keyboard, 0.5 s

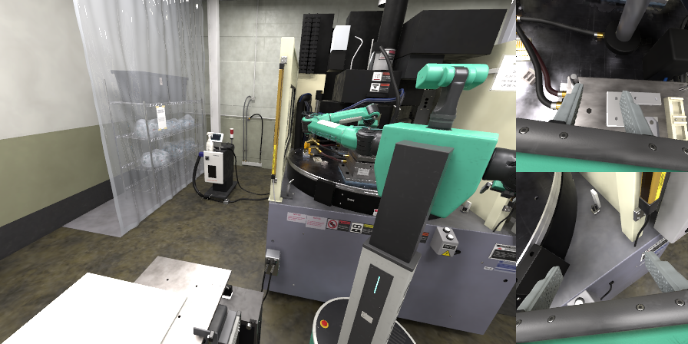R 1226 432 968, 41 69 60, 78 8 -62, 110. L 738 238 1475, 21 74 64, 95 0 -31, 50. Base. Camera 1544, 2 35 94, 100 -5 0

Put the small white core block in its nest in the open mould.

R> d3 f1 s1 L> d4 s1 B 37 -74 13.9
